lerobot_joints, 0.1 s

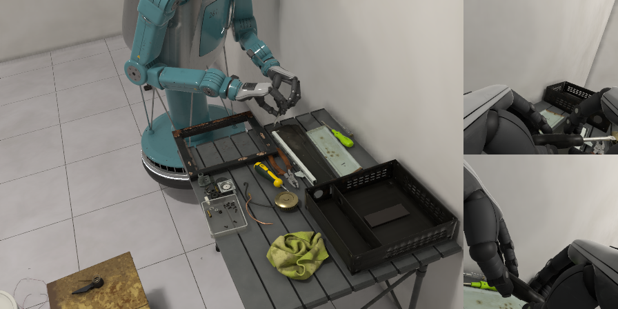R joints -11 -1 5 130 26 -21 -19, 496 -225 119, 63 11 -77, 77 -2 63, 16, tips 15 27 125, 21 57 126, 4 58 125. L joints 25 -4 -54 97 -30 -36 95, 492 -180 115, 21 -82 -53, -98 -17 -12, 11, tips 15 -31 124, 22 -58 125, 4 -57 125. Torso joints 64. Camera 947 -1327 906, -39 68 -62, 90 43 -10
{"right_j1.pos": -11.2, "right_j2.pos": -1.3, "right_j3.pos": 4.9, "right_j4.pos": 130.3, "right_j5.pos": 26.4, "right_j6.pos": -21.3, "right_j7.pos": -19.3, "right_grip.pos": 16, "right_thumb_x.pos": 15.0, "right_thumb_y.pos": 26.6, "right_thumb_z.pos": 124.8, "right_index_x.pos": 20.6, "right_index_y.pos": 56.8, "right_index_z.pos": 125.9, "right_middle_x.pos": 4.1, "right_middle_y.pos": 57.9, "right_middle_z.pos": 125.1, "left_j1.pos": 25.1, "left_j2.pos": -3.7, "left_j3.pos": -54.4, "left_j4.pos": 97.0, "left_j5.pos": -30.1, "left_j6.pos": -36.2, "left_j7.pos": 94.9, "left_grip.pos": 12, "left_thumb_x.pos": 15.3, "left_thumb_y.pos": -31.1, "left_thumb_z.pos": 123.9, "left_index_x.pos": 21.6, "left_index_y.pos": -58.4, "left_index_z.pos": 125.1, "left_middle_x.pos": 4.1, "left_middle_y.pos": -56.5, "left_middle_z.pos": 125.0, "t1.pos": 63.6}

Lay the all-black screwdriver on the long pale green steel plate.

{"right_j1.pos": -11.2, "right_j2.pos": -1.3, "right_j3.pos": 4.9, "right_j4.pos": 130.4, "right_j5.pos": 26.4, "right_j6.pos": -21.3, "right_j7.pos": -19.3, "right_grip.pos": 19, "right_thumb_x.pos": 15.0, "right_thumb_y.pos": 26.4, "right_thumb_z.pos": 124.8, "right_index_x.pos": 20.6, "right_index_y.pos": 58.8, "right_index_z.pos": 125.9, "right_middle_x.pos": 4.1, "right_middle_y.pos": 59.9, "right_middle_z.pos": 125.1, "left_j1.pos": 25.1, "left_j2.pos": -3.7, "left_j3.pos": -54.4, "left_j4.pos": 97.0, "left_j5.pos": -30.1, "left_j6.pos": -36.2, "left_j7.pos": 94.9, "left_grip.pos": 0, "left_thumb_x.pos": 17.1, "left_thumb_y.pos": -47.2, "left_thumb_z.pos": 118.8, "left_index_x.pos": 20.5, "left_index_y.pos": -47.2, "left_index_z.pos": 120.9, "left_middle_x.pos": 4.5, "left_middle_y.pos": -52.0, "left_middle_z.pos": 122.8, "t1.pos": 63.6}
